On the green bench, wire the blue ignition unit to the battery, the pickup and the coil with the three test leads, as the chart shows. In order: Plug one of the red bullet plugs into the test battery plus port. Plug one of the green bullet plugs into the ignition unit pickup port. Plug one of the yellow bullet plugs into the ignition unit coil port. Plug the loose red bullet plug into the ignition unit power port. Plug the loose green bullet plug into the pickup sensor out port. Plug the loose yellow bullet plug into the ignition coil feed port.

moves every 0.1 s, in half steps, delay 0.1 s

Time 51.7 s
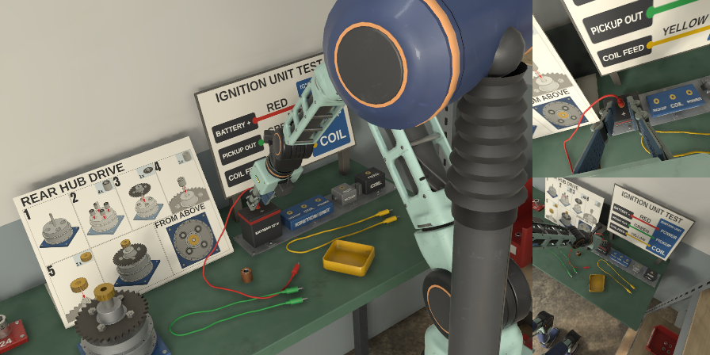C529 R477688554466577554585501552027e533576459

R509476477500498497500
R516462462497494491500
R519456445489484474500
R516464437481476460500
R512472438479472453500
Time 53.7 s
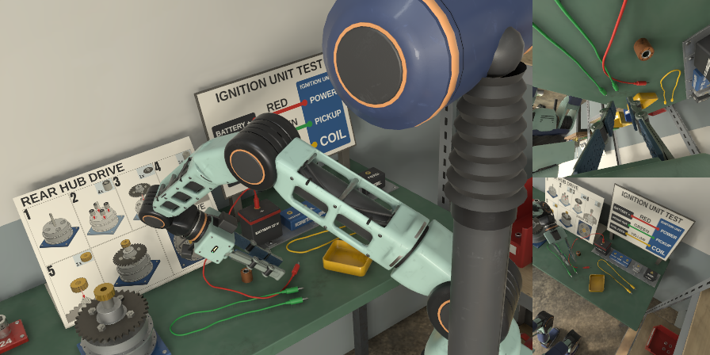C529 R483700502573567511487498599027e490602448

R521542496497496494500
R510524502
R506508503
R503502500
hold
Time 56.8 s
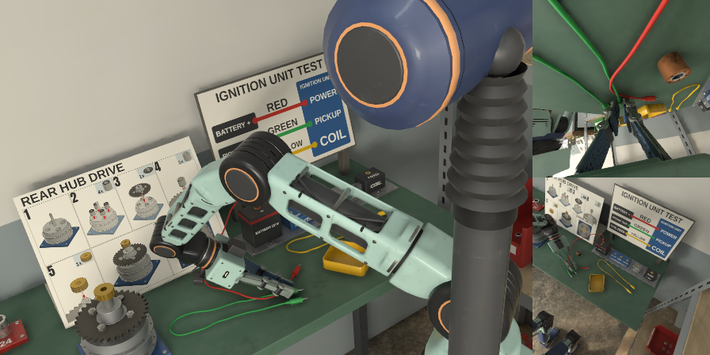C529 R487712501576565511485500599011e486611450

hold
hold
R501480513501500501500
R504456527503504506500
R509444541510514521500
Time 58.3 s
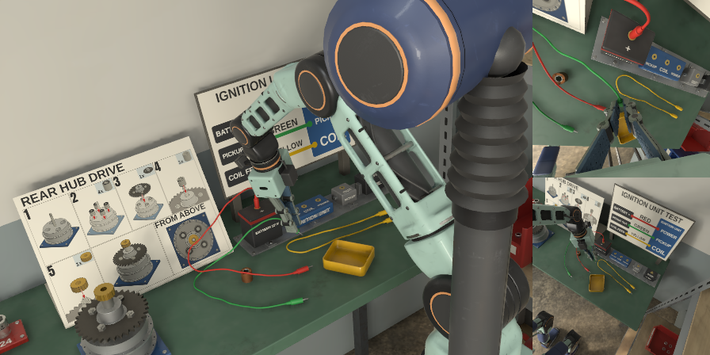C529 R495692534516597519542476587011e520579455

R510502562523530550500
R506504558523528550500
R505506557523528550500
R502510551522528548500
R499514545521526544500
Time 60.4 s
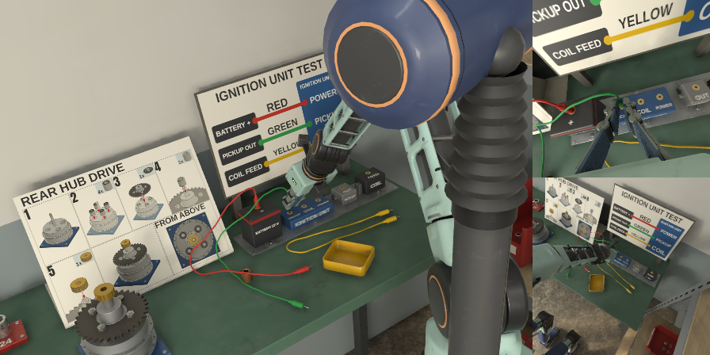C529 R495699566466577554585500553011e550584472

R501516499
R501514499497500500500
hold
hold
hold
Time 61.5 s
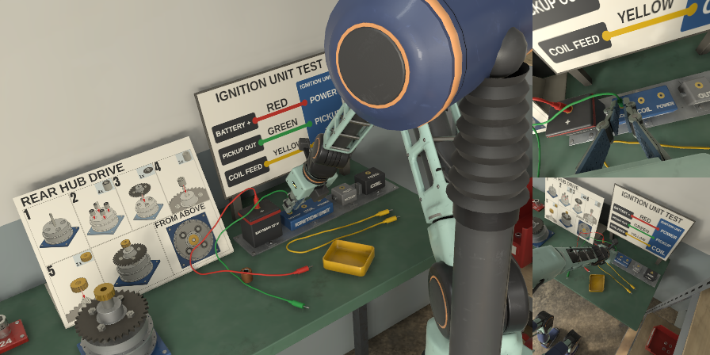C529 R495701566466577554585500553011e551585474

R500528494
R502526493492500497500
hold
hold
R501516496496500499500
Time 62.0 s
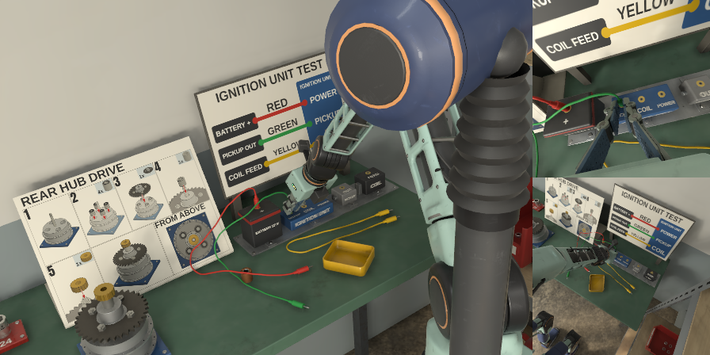C529 R495702566466577554585500553011e550586474

R500508500499500499500
R500502500500500500500
R500496500
R499494501
hold
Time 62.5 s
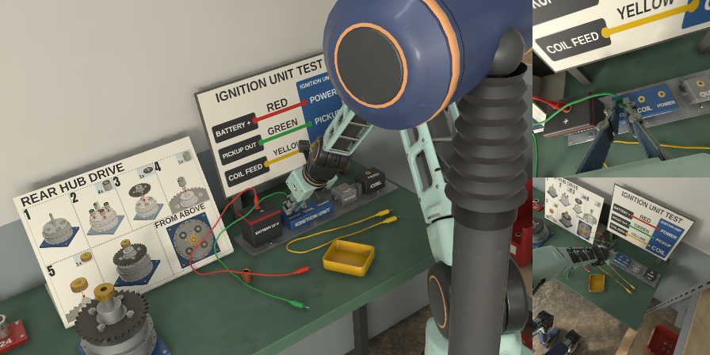C529 R495702566466577554585500553011e550586474

hold
R500500500500500500500
hold
hold
hold
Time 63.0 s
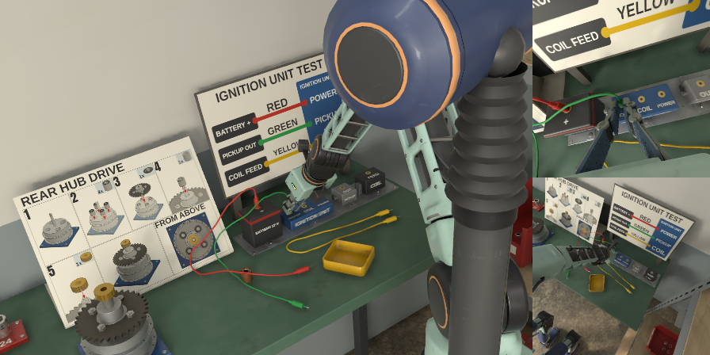C529 R495702566466578553585500553011e549586474

R500500500500500500516
hold
hold
hold
hold
hold
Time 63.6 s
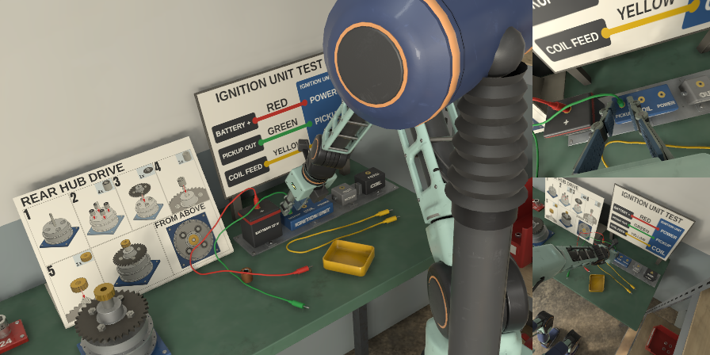C529 R495702566466578554585500553027e549585474

R504492493
R516474482501498499500
R527456471499492490500
R539452468490480473500
R544454471485472459500
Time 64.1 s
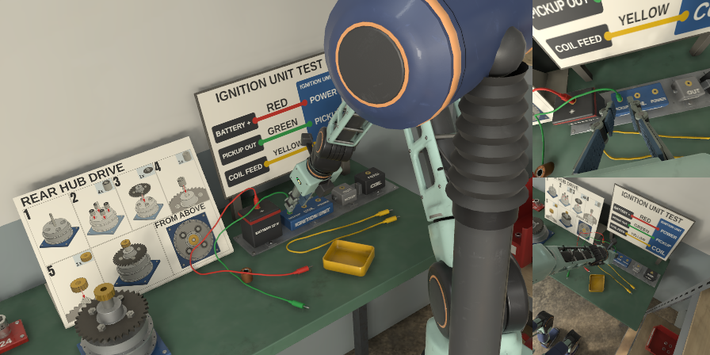C529 R500695561468580551582496557027e551581469

R547462479482468450500
R551470487482466447500
R552478494482466447500
R555486496482468447500
R554494501482468445500
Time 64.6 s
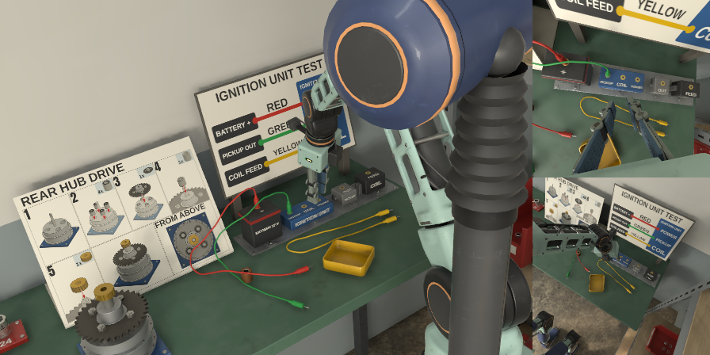C529 R513687557495595532554476581027e539576462

R554502504482466445500
R555508508484466446500
R555512511482466447500
R551518512482466447500
R549526513482466447500
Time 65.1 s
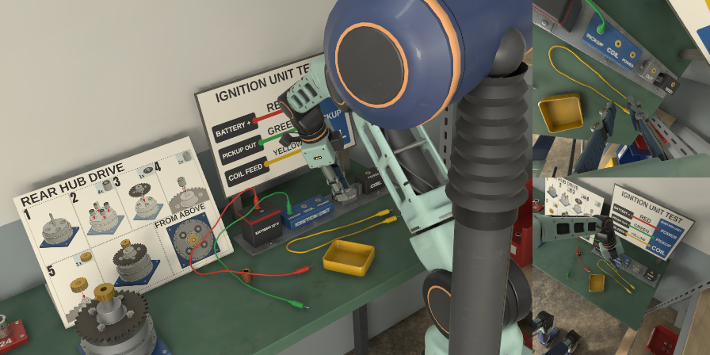C529 R527688559534592521511474596027e529585468

R546532516484466449500
R545536518485466447500
R542540518485468450500
R539546517486470455500
R541550519492480469500
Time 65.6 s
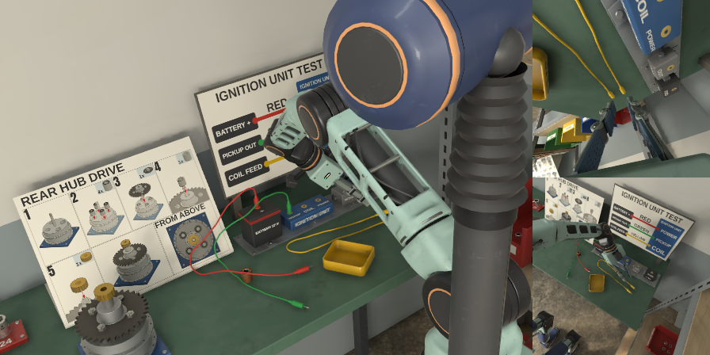C529 R540698563566571524473494596027e518601474

R537548517496488484500
R527538513
R514524509
R506510503500500500500
hold
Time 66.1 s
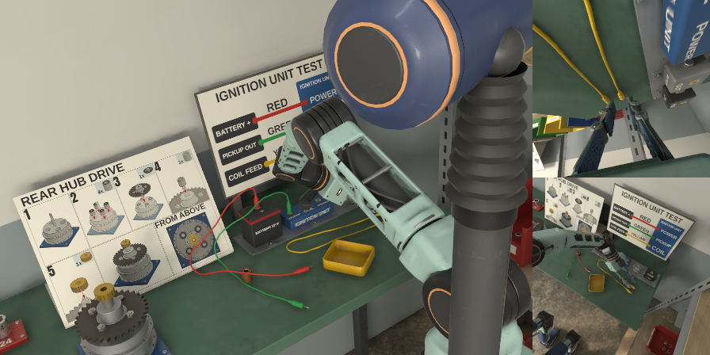C529 R547708566572565527465500594027e515611479

hold
R500500500
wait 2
R500504503
R498510507501498499500
R501516507
R506516506
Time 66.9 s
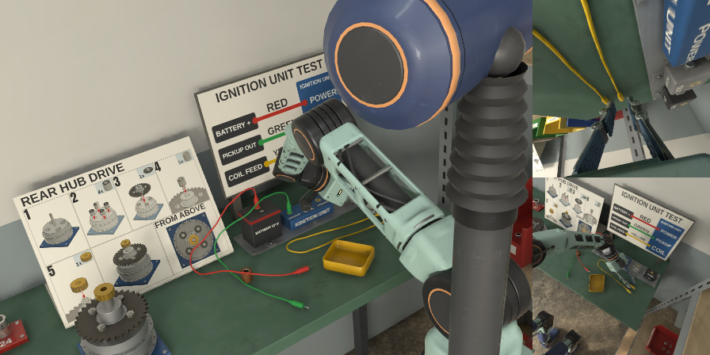C529 R547709567572564527465500594027e515612479

R510514504
R507512504
R506508503
R503506503
hold
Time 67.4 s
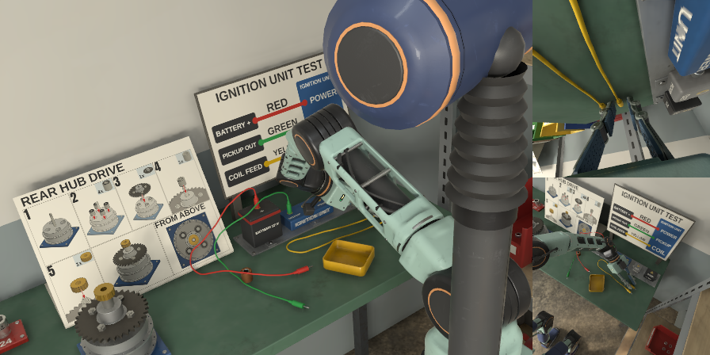C529 R548712568572564528464500593027e515615481

R501504501
hold
hold
R500504500501500501490
R500502500501500501490
R501502501499498501474
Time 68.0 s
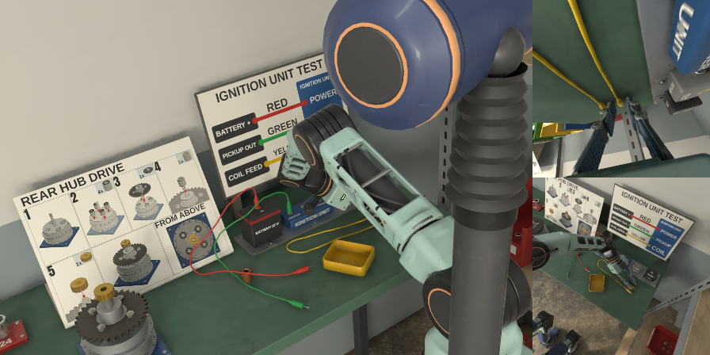C529 R549712568572564528465499594022e515615481

hold
R500502500500500500500
hold
hold
hold
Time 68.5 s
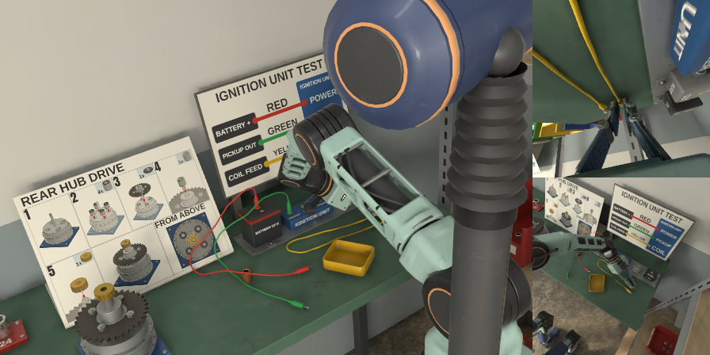C529 R549713568572564528464500593011e515615481

hold
R491478503501502504500
R482454504503506509500
R477440505508516523500
R474446505514526540500
R473452507515532550500
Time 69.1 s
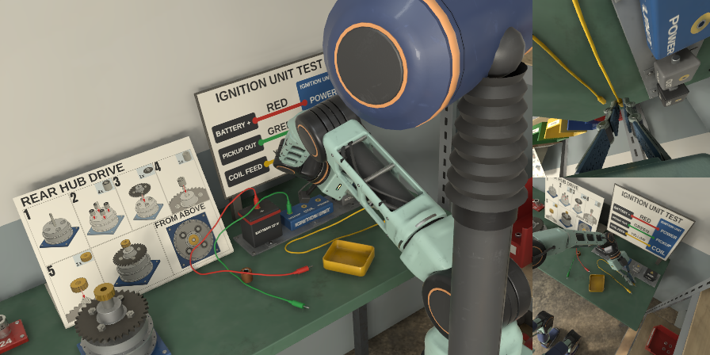C529 R545705569568569526469494595011e518609479

R469460505516534551500
R466468505515534550500
R465472507516534551500
R462478507516534551500
R462486504516532551500
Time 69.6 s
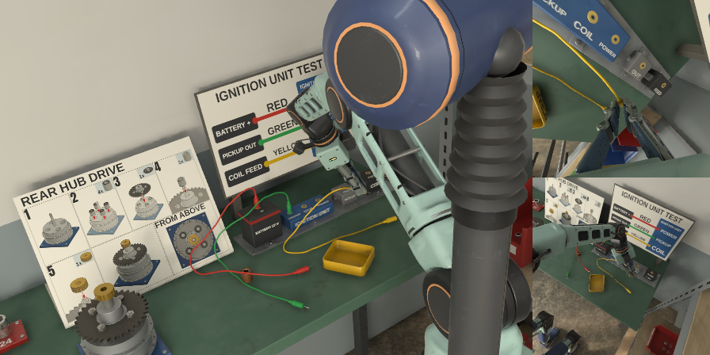C529 R537694571537590522508473596011e531596478

R459490504516534551500
R460492502516534551500
R459498501516534551500
R458502499516532551500
R458504499516532551500
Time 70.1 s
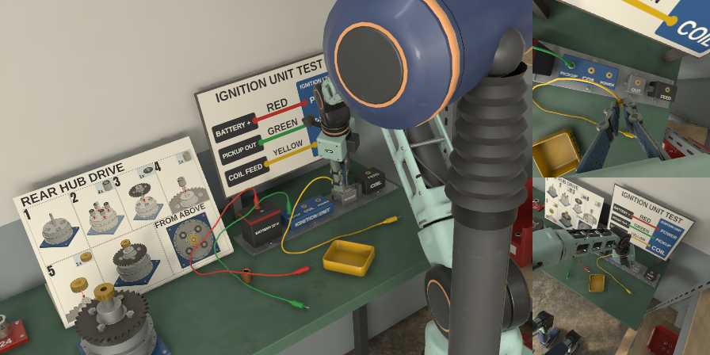C529 R526692572501595531551473582011e543586473

R458508499518534553500
R462510498516532548500
R462512498515530547500
R455512499511522537500
R450512501508512523500
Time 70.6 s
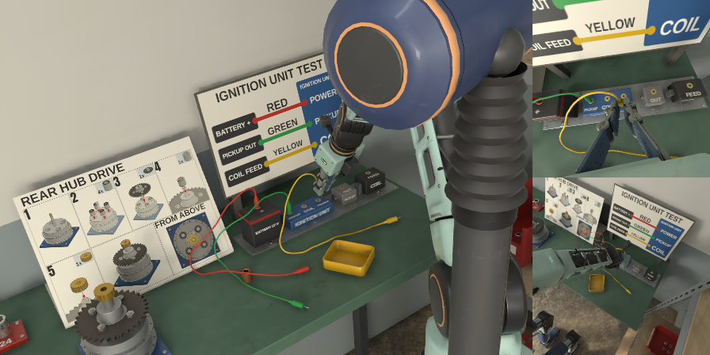C529 R515693572471582550581493558011e556582471

R453512501504506510500
R467508501
R483504500
R494502500
hold
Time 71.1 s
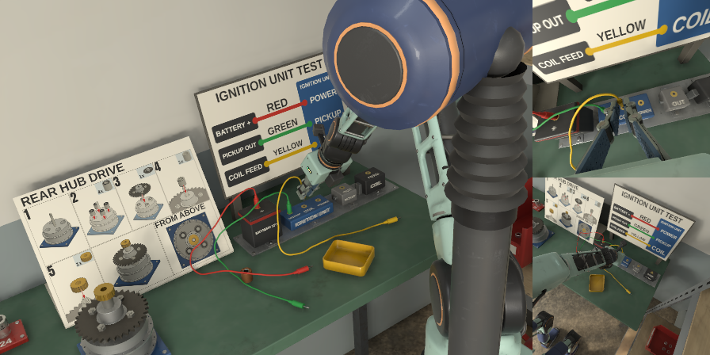C529 R505696572467577554585500553011e556584473

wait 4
R500508500
R500516497
R499516499
R500512500
R500512500
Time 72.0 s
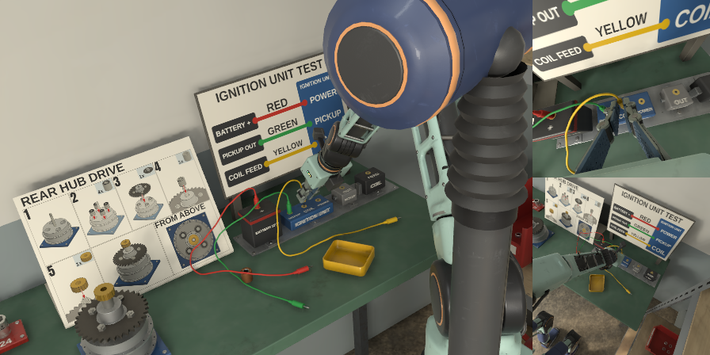C529 R505698572466577554585500553011e557585474

R501514499
R501510499497500500500
R501508499
hold
hold
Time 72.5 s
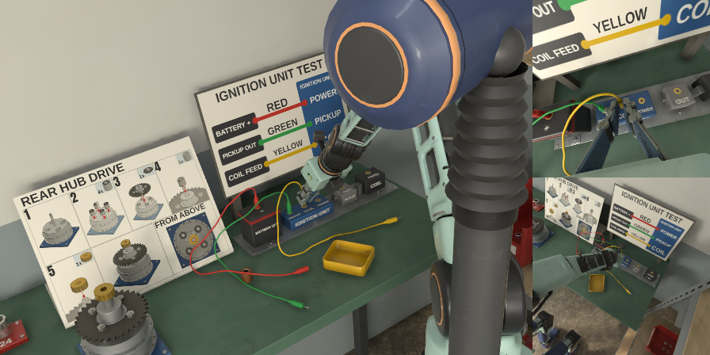C529 R505700572466577554585500553011e557587475

R500512497
R500518497
R500522497
R499522496496500499500
R500524494
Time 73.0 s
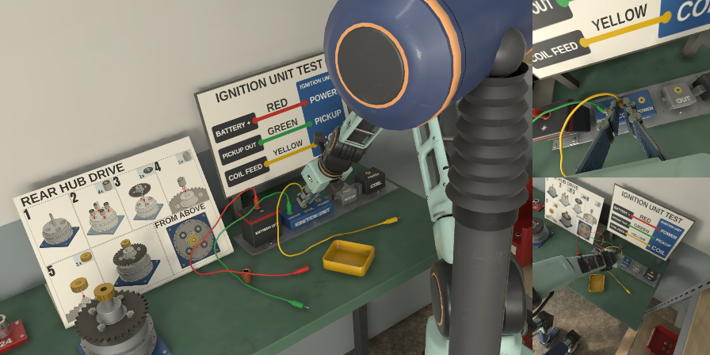C529 R505701572466577555585500553011e558587476

R499528493493498498500
R499530493
hold
R499524493494500497500
hold
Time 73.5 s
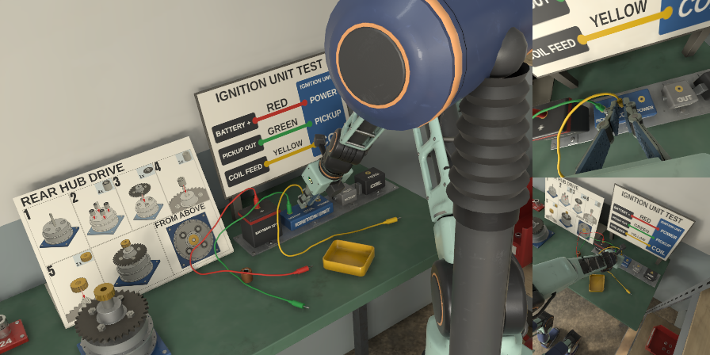C529 R505702572466577554585500553011e558588477

hold
R499514496496500499500
R500506497497500500500
R500500500500500500500
R500496500
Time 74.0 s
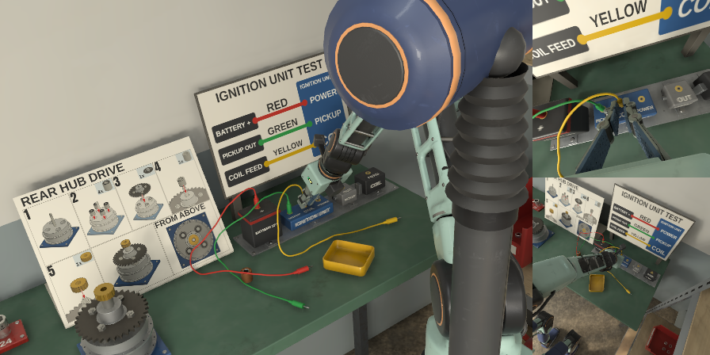C529 R505702572466577554585500552011e557588476

hold
R500494500
hold
hold
R500500500
hold
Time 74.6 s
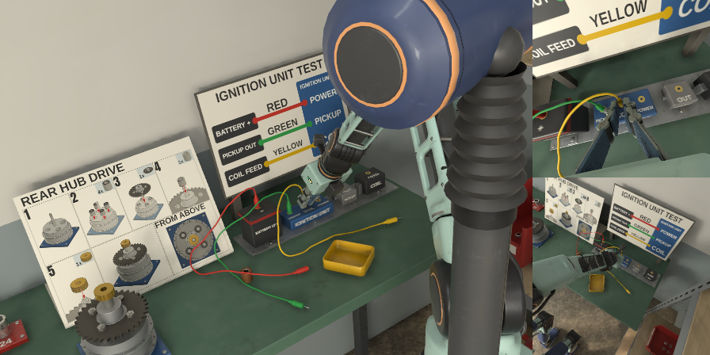C529 R505702572467577554585500553011e557588476

hold
hold
R500498500500500500516
hold
hold
R501502499
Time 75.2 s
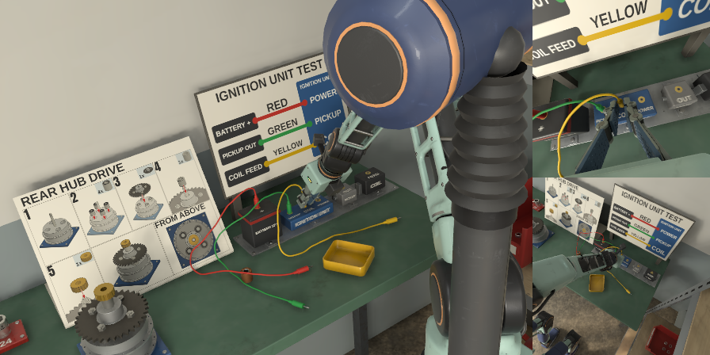C529 R505702572467577554585500553018e557588476

hold
hold
R503494492
R512476478499498499500
R519458459497492491500
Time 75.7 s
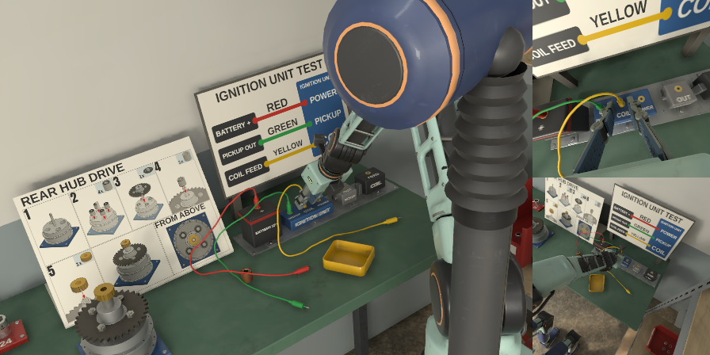C529 R505702571467577554585500553027e557587476

R522450442492482474500
R521456432485472459500
R516462431482468450500
R516470431482468447500
R509478429482468447500
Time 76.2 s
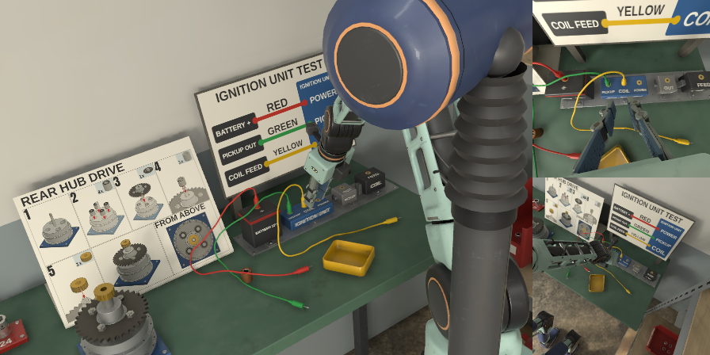C529 R510690556479589542571484569027e546574461

R501486429482466447500
R491492428482466447500
R483498430482468447500
R474504433482466447500
R467512437482466447500
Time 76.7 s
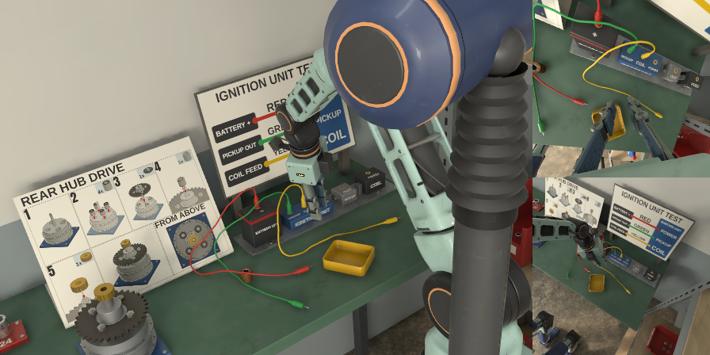C529 R510687537513596526535471589027e530572451

R461518443482468447500
R454524447482468447500
R451530453484466449500
R452534460484466449500
R457540467484466449500
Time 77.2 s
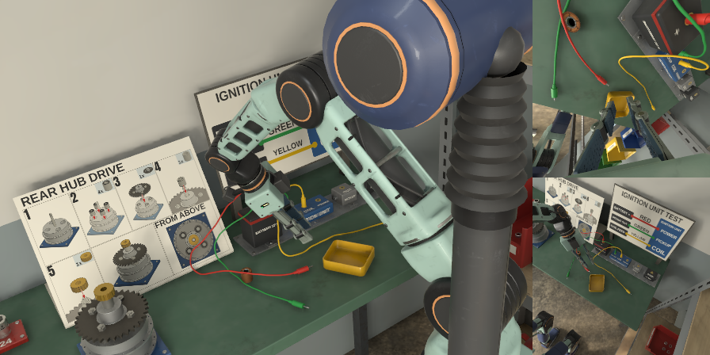C529 R499692522550584521493480598027e509583450

R465546475485470456500
R479552484488478467500
R490552493493486479500
R501542501
R507526504
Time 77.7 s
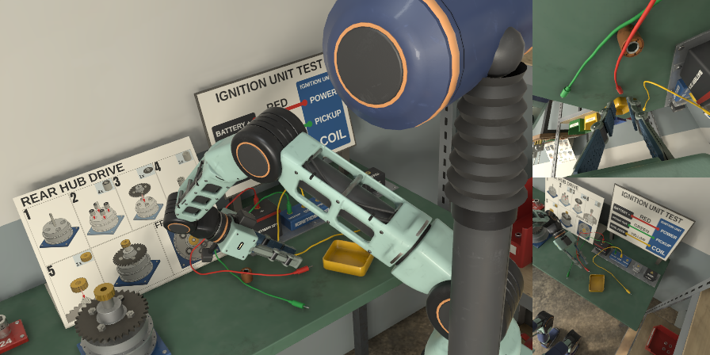C529 R491704516571565526466500594027e491603451

R507512504
R501504501
hold
hold
hold
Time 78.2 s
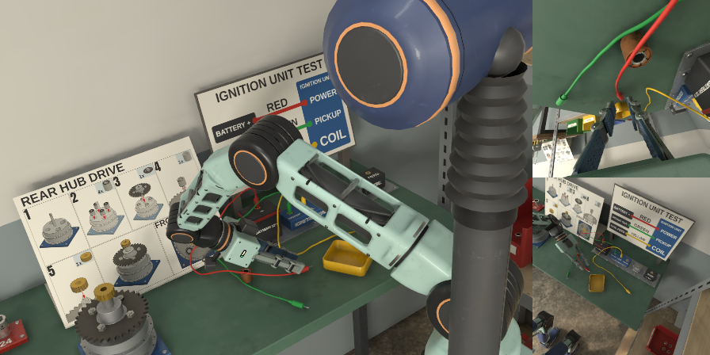C529 R492708516572564527465500594027e491605452

R500504497500494500500
R501510499500492500500
R506514500500494500500
R508516506
R508516506
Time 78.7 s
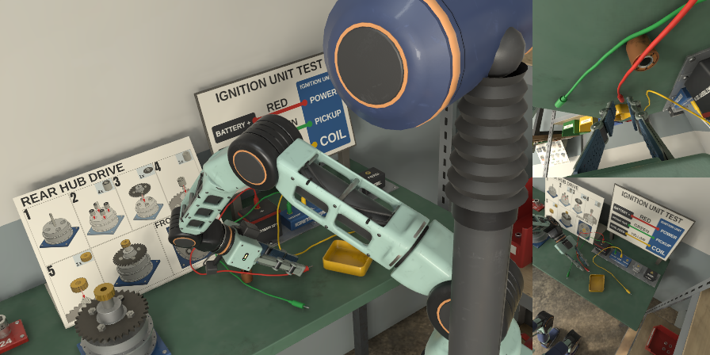C529 R493710516570564530461499592027e490605451

R507512504
R504510504
R503508503
hold
hold
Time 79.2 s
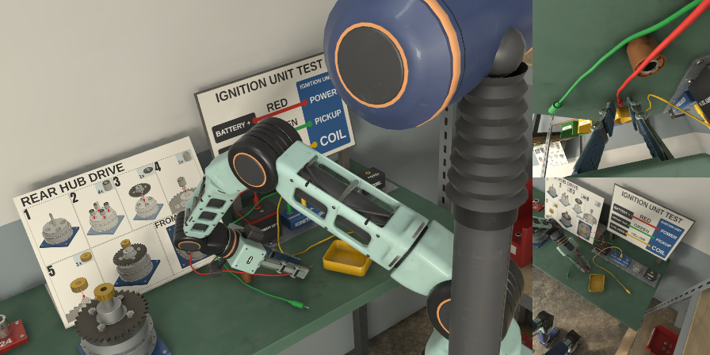C529 R494712517571564530461500592027e490606453

R501504501500500500473
hold
R501502501
hold
hold
hold
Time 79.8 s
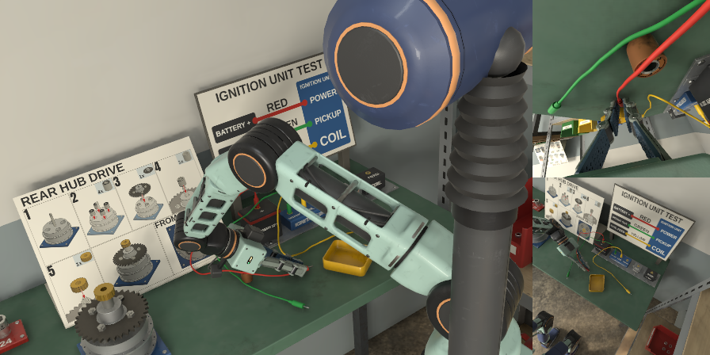C529 R494713517571564530461500592011e490607453

R501476496
R503446492
R507412493500502503500
R510396502500504506500
R514400514505516520500
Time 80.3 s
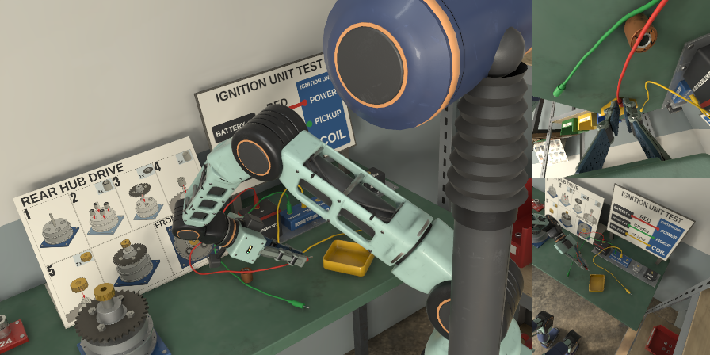C529 R495702516570565530461499592011e494598450

R519420526512526536500
R522440537515532544500
R523456541515534547500
R521470547515534550500
R518480550515532550500
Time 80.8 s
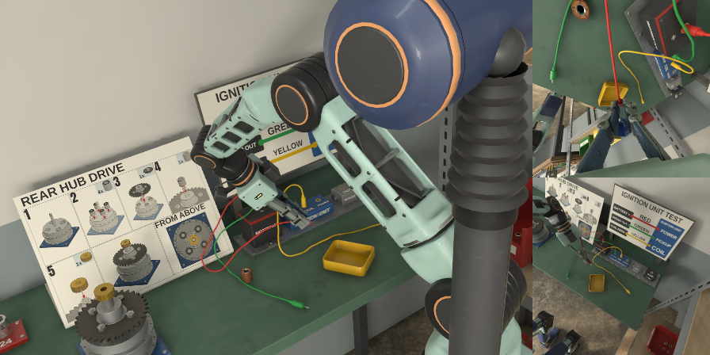C529 R500682524552582524487480597011e511580448

R518488553515534550500
R516496554515534550500
R516506554516534548500
R515512555518532550500
R513518554518532550500
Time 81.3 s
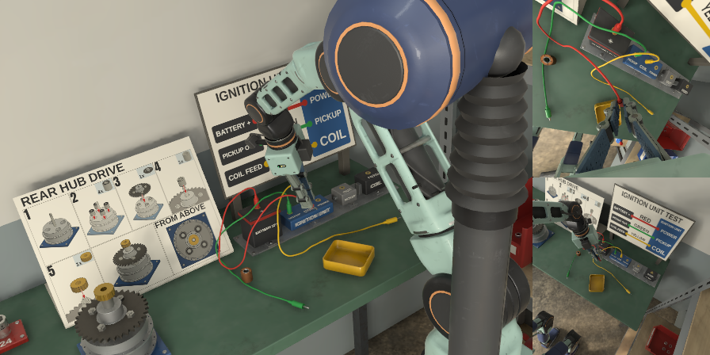C529 R505679538518595525530471591011e527572451

R513522554516534551500
R512526552516534551500
R512528550516532551500
R514528548516532551500
R516530548516532548500
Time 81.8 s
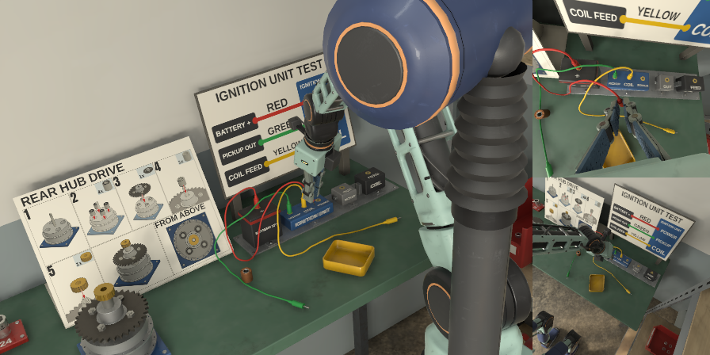C529 R508685553484590539568481571011e541572456

R520534558514526543500
R523534570511520531500
R520528575507510518500
R510522568
R502516551
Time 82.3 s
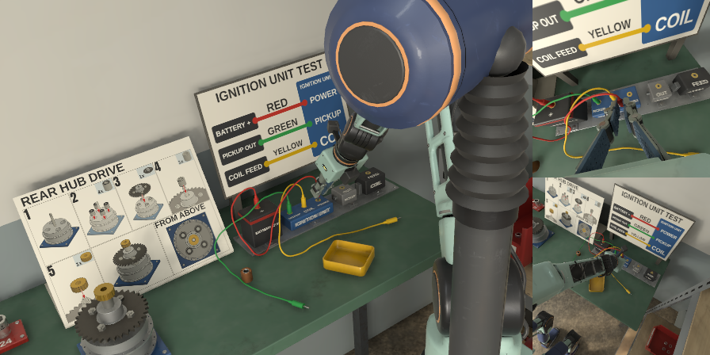C529 R514693570467577554585499553011e563581470

R495510532500500500500
R496502515
hold
R500500500
hold
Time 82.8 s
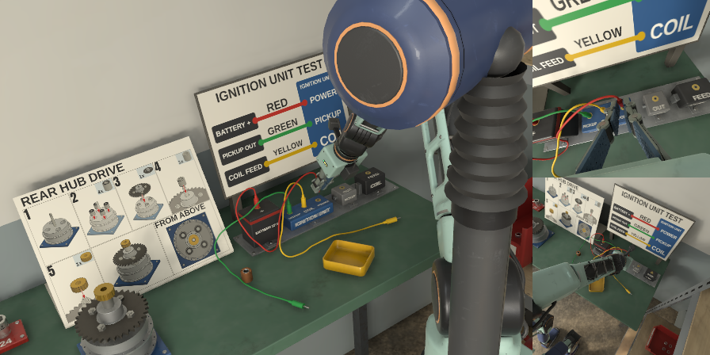C529 R515695578466577554585500553011e562587475

hold
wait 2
R500508500
R499516499
R500516500
R500514500
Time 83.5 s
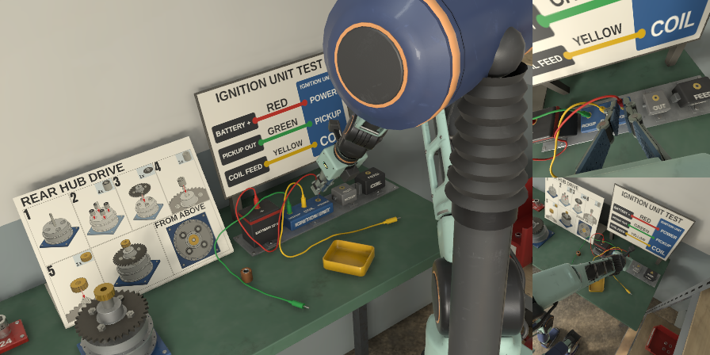C529 R514697578466577554585500553011e563588476

R500514500
R500514500
R501510499
hold
hold
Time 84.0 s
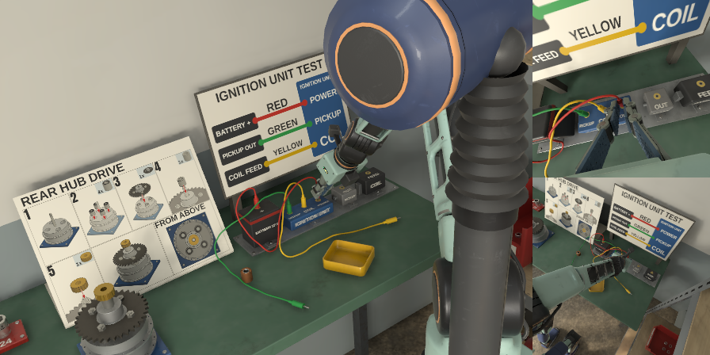C529 R514700578466576555585500553011e564589477

R500512497
R500518497496500499500
R499522496
R499522496
R499526496496498499500
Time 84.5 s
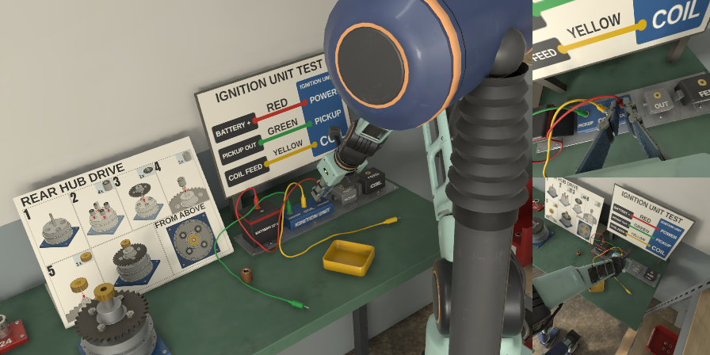C529 R514701578466577554585500553011e564590478

R499528496493498498500
R499530493
R499526493493500498500
hold
hold
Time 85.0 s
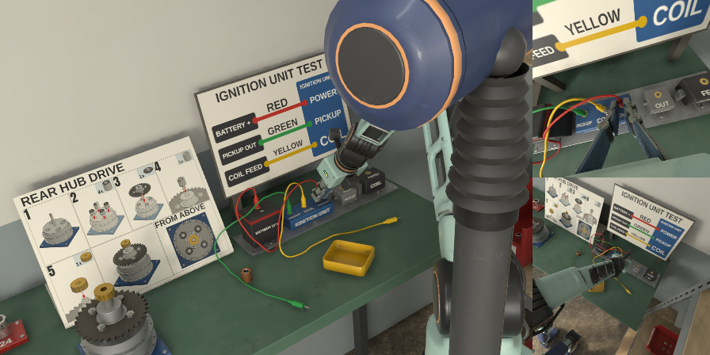C529 R514702578466577554585500553011e564591479

R499516496496500499500
R500508497499500499500
R500500500500500500500
R500496500
hold
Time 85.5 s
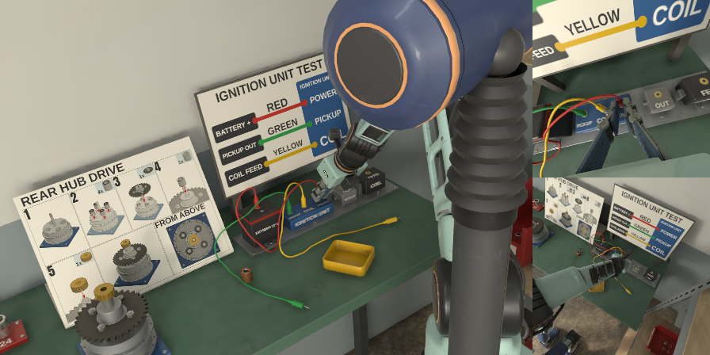C529 R514702578466577554585500553011e564591478

hold
R500496500500500500516
hold
hold
hold
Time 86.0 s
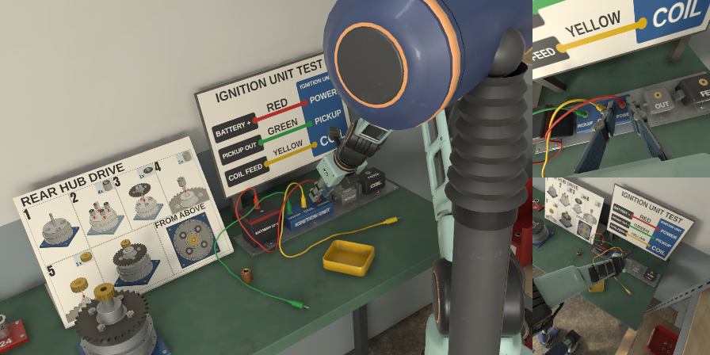C529 R514701578466577554585500553027e563590478

R504492490
R513474473
R522460448492496491500
R525456423479494479500
R522454406469492471500
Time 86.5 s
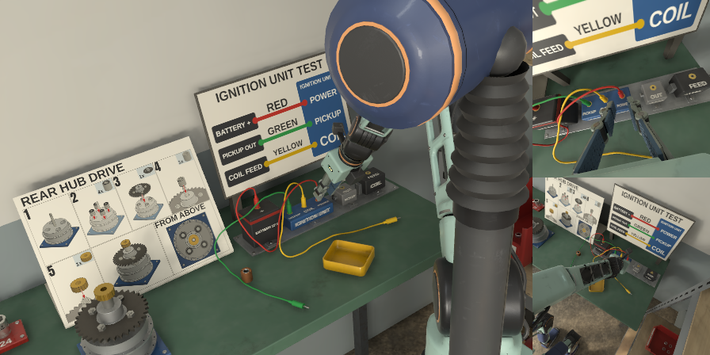C529 R518696570469581550584499554027e564584473

R521460398465490467500e412448432
R521470396462490464500
R510478393462492464500
R501486390462492464500
R492494391462490464500
